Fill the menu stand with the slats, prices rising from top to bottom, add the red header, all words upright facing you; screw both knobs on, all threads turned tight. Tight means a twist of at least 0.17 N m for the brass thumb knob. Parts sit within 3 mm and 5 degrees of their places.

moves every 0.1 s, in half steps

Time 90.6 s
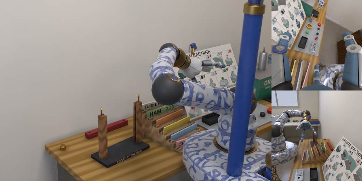C522 R576645647569555547552507415142t500418647i571541647m429541647e526615536

hold
B500501500
B499505500
B497510500
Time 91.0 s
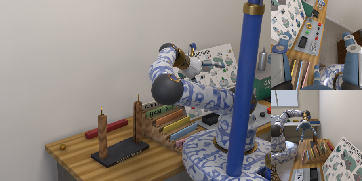C522 R575645646569555547552507415142t500418647i571541647m429541647e525615536

B496516500
B495520500
B494525500
B492529500
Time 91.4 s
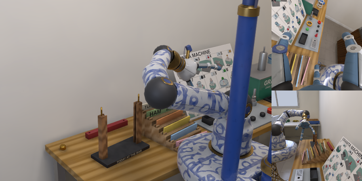C522 R569645638569555547552507415142t500418647i571541647m429541647e520615529

B491532499
B491535499
B491538500
B490540500
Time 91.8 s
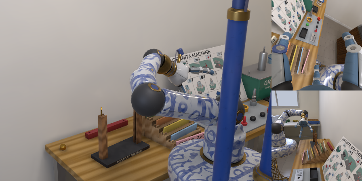C522 R559645625569555547552507415142t500418647i571541647m429541647e510615517

B489541500
B489541500
B489541500
B490541499
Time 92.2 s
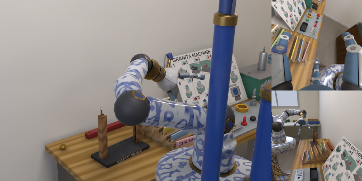C522 R548645611569555547552507415142t500418647i571541647m429541647e498615502

B490540499
B490538500
B490536500
B492533500
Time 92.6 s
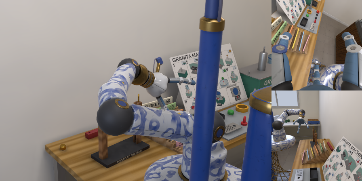C522 R537645597569555547552507415142t500418647i571541647m429541647e488615489

B493529500
B494525500
B494520499
B496516500
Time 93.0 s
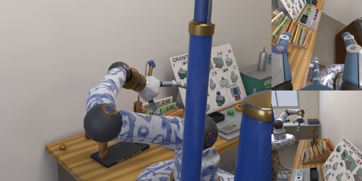C522 R531645589569555547552507415142t500418647i571541647m429541647e480615480

B497511500
B499506500
hold
hold
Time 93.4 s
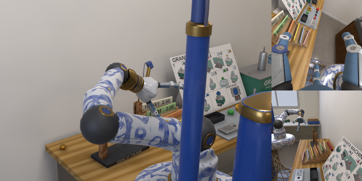C522 R529645588569555547552507415142t500418647i571541647m429541647e478615477

hold
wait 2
R499498502498498499500
R497494503496494500500
R491488507492488499500e508484497
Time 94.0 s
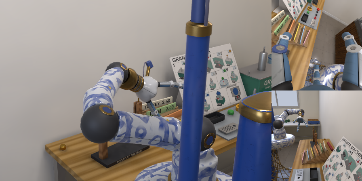C522 R529644588568556547553506416142t500418647i571541647m429541647e479613477

R485480509486480496500e510482498
R482472512483474495500e517468501
R480464516480468496500e523458497
R481458520477462492500e529450499
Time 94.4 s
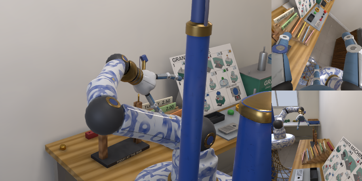C522 R525639591561560552568494427142t500418647i571541647m429541647e482607477

R480452522476456490500e534446501
R484446523475452487500e540442502
R488438528474446485500e545436506
R496434531475442483500e550434510
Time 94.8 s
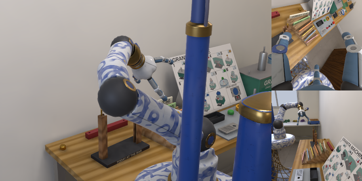C522 R521627596546566559588476459142t500418647i571541647m429541647e491594478

R503432534476440479500e557432514
R515430537478438475500e563432520
R524430541481434474500e568432525
R533434545481434472500e574434531
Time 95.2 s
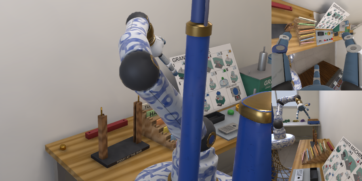C522 R523612604528570565590457507142t500418647i571541647m429541647e505578482

R542442548483434469500e580436541
R549454553483432469500e587440550
R551468559482430471500e594442564
R551490565479428474500e599448579
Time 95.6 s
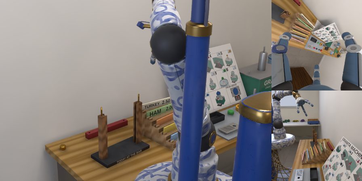C522 R532602616511575565562444555142t500418647i571541647m429541647e524565494

R544514571478428475500e596458595
R534534573476430479500e588472605
R523554568476432481500e574484612
R514570565477436482500
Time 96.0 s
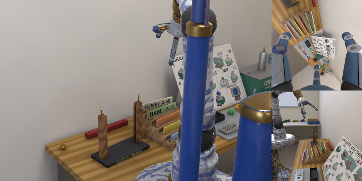C522 R540609630493586551515450586142t500418647i571541647m429541647e543558517

R506578561479438482500
R504584556480442485500e527516609
R501586548480444485500e513522601
R494584539483448484500e502526592
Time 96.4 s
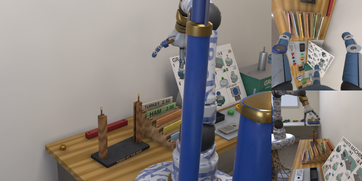C522 R540627642485594531469466589142t500418647i571541647m429541647e550561541

R496578531485454485500e495528578
R494570524488460488500e491528568
R492562518489466491500e490526554
R495548513491474492500e488522543
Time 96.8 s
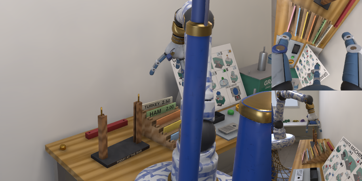C522 R539644647487598516440479578142t500418647i571541647m429541647e548567557

R496536509494480493500e489516530
R498524506497486497500
R499510502
hold
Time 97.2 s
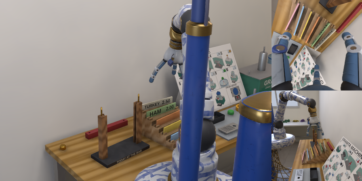C522 R539649649489599512432484571142t500418647i571541647m429541647e547570562

hold
hold
hold
R500502500t500505500i495497500m505497500
R500504500t500511500i491495500m509495500
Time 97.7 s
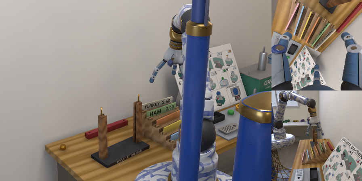C522 R539649649489599512432483571140t500422647i567539647m433539647e547570562

R500506500t500511500i490494500m510494500
R500510500t500509500i491495500m509495500
R500512500t500507500i491495500m509495500
R500514500t500505500i491495500m509495500
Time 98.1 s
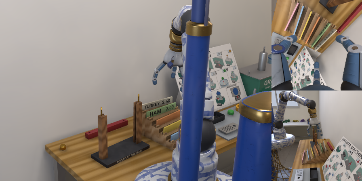C522 R539652649489599512432484571113t500434647i555532647m445532647e547570562

R500516500t500505500i491495500m509495500
R500520500t500506500i491495500m509495500
R500522500t500508500i491495500m509495500
R500524500498500499500t500508500i490494500m510494500
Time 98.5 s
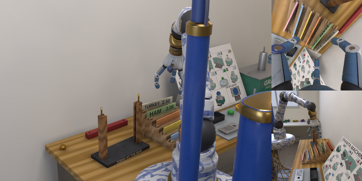C522 R539656649489599512432484571090t500442647i544526647m456526647e547571563

R501526498t500508500i490494500m510494500
R500530500t500508500i490494500m510494500
R500530500t500508500i489494500m511494500
R500532500t500509500i489494500m511494500
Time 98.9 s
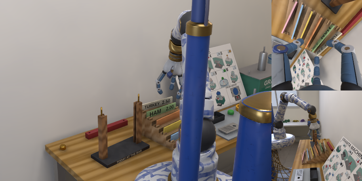C522 R539663649489599511432484571064t500453647i532518647m468518647e547572565

R500532500t500512499i489493499m511493499
R500532500t500512499i489493499m511493499
R500532500t500512500i495497500m505497500
R500532500t500512500i496498500m504498500
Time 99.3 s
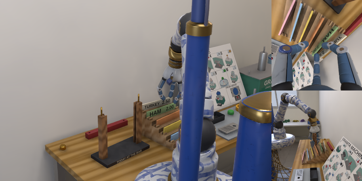C522 R539670649489599511432484571038t500468647i521512647m479512647e547574567

R500530500t500512500i497498500m503498500
R500528500t500503499i494497498m506497498
R501526498t500511495i481489491m519489491
R501524498t500504500i500500501m500500501
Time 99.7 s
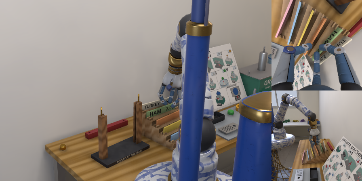C522 R539676649489599511432484571012t500480644i510506642m490506642e547575570

R500522500t500509497i492496496m508496496
R500518500t500496503i509505504m491505504
R500516500t500497502
R500514500
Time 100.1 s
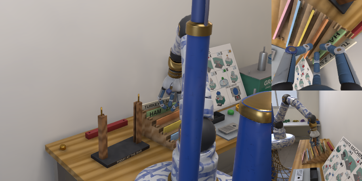C522 R539680649489599511432484571023t500479646i516509646m483509646e547577571

R500512500i503502501m497502501
R501510498
R501506498
R500504500
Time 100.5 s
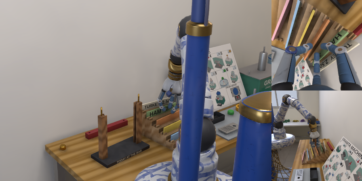C522 R539682648489599511432484571026t500478646i518511646m482511646e547577572

hold
hold
hold
R503516499
R507532499503500499500t500503500i498499500m502499500
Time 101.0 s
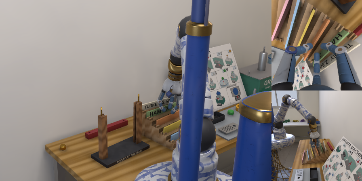C522 R539684648489599511432484571026t500478646i518511646m482511646e547578573

R507534499t500508500i494496500m507496500
R503528499t500505500i496498500m504498500
R500518500t500505500i496497500m504497500
Rt500504500i496497500m504497500
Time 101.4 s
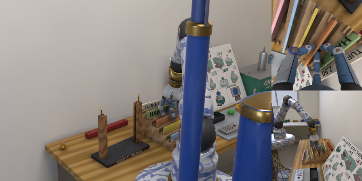C522 R540690648489599512432484571015t500485647i514508647m486508647e548580575

Rt500503499i495497498m505497498
Rt500507496i490494494m510494494
Rt500512493i485492490m515491490
hold
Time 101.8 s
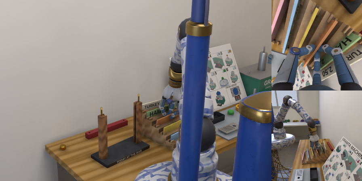C522 R540690648489599512432484571004t500487646i507506644m493505644e548580575

Rt500512494i490492493
Ri491492494
R500496500
R498480499
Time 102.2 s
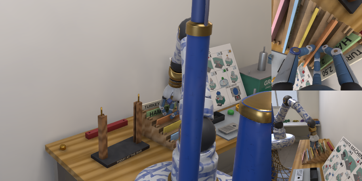C522 R540690648489599512432484571003t500487646i506505644m493505644e548580575

R498462499500502500500
R496440498497514501500
R492424494497530503500
R484418487493556506500
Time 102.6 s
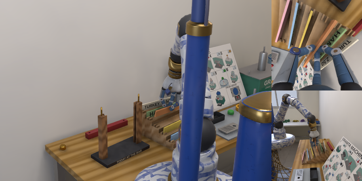C522 R539678648490599512440484579003t500487646i506505644m494505644e546575569

R476420481490580509500
R466424477487596510500
R461430470485606509500
R454436465486612507500
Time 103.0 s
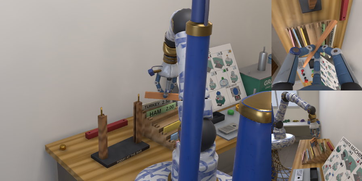C522 R532661643491599510505490599003t500487646i506505644m494505644e540569560

R449442461486612507500
R444450459488612508500
R441456455488612508500
R438462452489612506500
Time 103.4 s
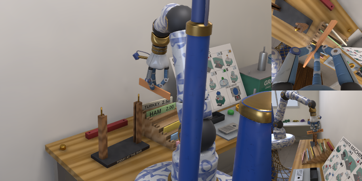C522 R520650633492599508578501563003t500487646i506505644m494505644e534565550

R436468451489612506500
R436474451490612504500
R434478450490612504500
R432484449491610505500
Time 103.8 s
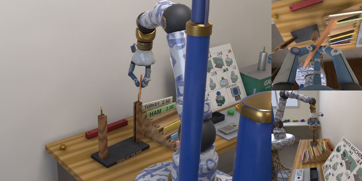C522 R506644622495600506599506484003t500487646i506505644m494505644e531563542

R433490448492602503500
R433500448493580501500
R436510451495556502500
R454520465497532501500
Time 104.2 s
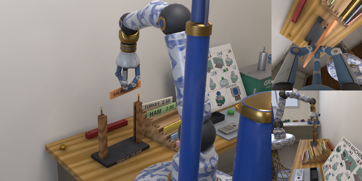C522 R491644611496600505572506430003t500487646i506505644m494505644e529562537

R474526480
R489518491
R496506498
hold
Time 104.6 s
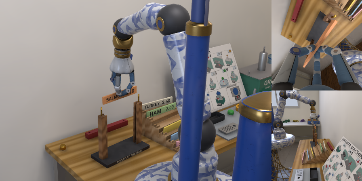C522 R488647608496600504568506427003t500487646i506505644m494505644e528562537

R502500501
hold
R503504499
R504508502499500502500
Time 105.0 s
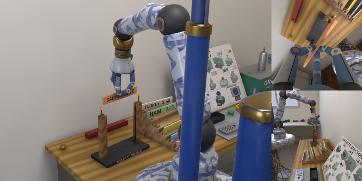C522 R488648608496600504568506427003t500487646i506505644m494505644e528562537

R504512502
R502514501
R500520500
R500528500
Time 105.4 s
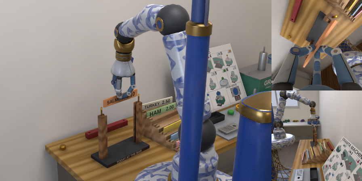C522 R488651608495600504568506427003t500487646i506505644m494505644e527562537

R502536501
R503542499
R501544498
R500544500
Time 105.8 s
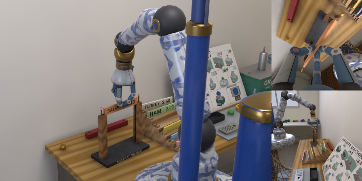C522 R489660608495600504568506427003t500487646i506505644m494505644e525564539

R500544500
R500544500
R500544500
R500544500
